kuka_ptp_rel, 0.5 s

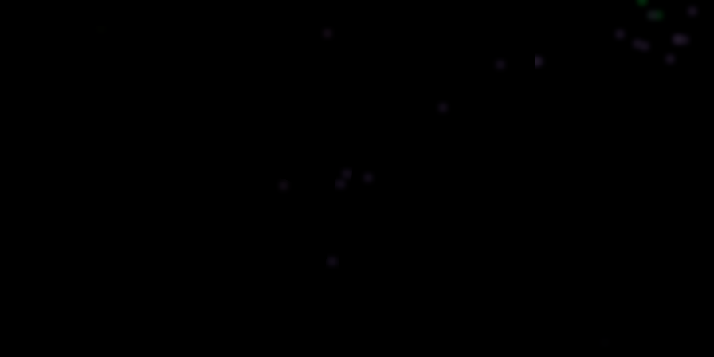R joints 19 38 -29 4 22 -39 48, 588 90 1257, 0 0 -100, 0 100 0, 80. L joints 90 31 -21 0 -42 -21 -36, 373 895 1209, -14 78 -61, 7 62 78, 0. Torso joints 846. Camera 1151 309 1792, -80 15 -58, 18 98 1

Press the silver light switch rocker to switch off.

R: PTP_REL {A1 0.41, A2 -0.08, A3 -0.11, A4 0.12, A5 -0.06, A6 -0.07, A7 -0.06}
L: PTP_REL {A1 3.40, A2 -0.70, A3 -5.79, A4 1.69, A5 -2.56, A6 -3.20, A7 2.46}
L: GRIP(40.0)
